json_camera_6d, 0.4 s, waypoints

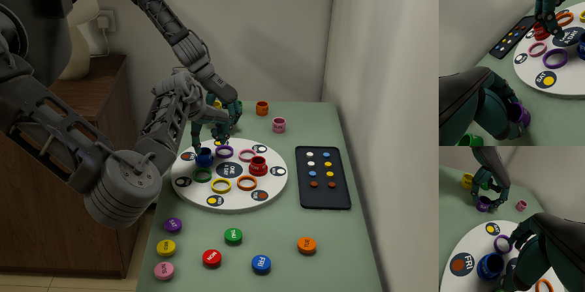R -24 -6 1270, 0 82 57, 75 -38 54, 59, tips 15 10 124, 24 83 125, 6 83 125, -10 40 65. L 8 -72 1442, 1 82 57, -91 -22 35, 34, tips 15 -20 124, 24 -69 126, 6 -70 125, -10 -40 66. Base. Camera 799, -1 -82 -57
{"right": {"position": [-0.024, -0.006, 1.270], "rotation": [-0.660, -0.426, 0.620, 0.752, -0.378, 0.541], "gripper": 0.059, "thumb": [0.015, 0.010, 0.124], "index": [0.024, 0.083, 0.125], "middle": [0.006, 0.083, 0.125], "ring": [-0.010, 0.040, 0.065]}, "left": {"position": [0.008, -0.072, 1.442], "rotation": [-0.411, 0.522, -0.747, -0.912, -0.223, 0.346], "gripper": 0.034, "thumb": [0.015, -0.020, 0.124], "index": [0.024, -0.069, 0.126], "middle": [0.006, -0.070, 0.125], "ring": [-0.010, -0.040, 0.066]}, "base": [0.000, 0.000, 0.000]}

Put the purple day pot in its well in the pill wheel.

{"right": {"position": [0.010, -0.005, 1.260], "rotation": [-0.659, -0.425, 0.620, 0.752, -0.378, 0.540], "gripper": 0.060, "thumb": [0.015, 0.009, 0.124], "index": [0.024, 0.083, 0.125], "middle": [0.006, 0.085, 0.125], "ring": [-0.010, 0.040, 0.066]}, "left": {"position": [0.008, -0.077, 1.439], "rotation": [-0.411, 0.523, -0.747, -0.912, -0.223, 0.346], "gripper": 0.018, "thumb": [0.015, -0.027, 0.124], "index": [0.024, -0.065, 0.125], "middle": [0.006, -0.066, 0.125], "ring": [-0.010, -0.040, 0.065]}, "base": [0.000, 0.000, 0.000]}
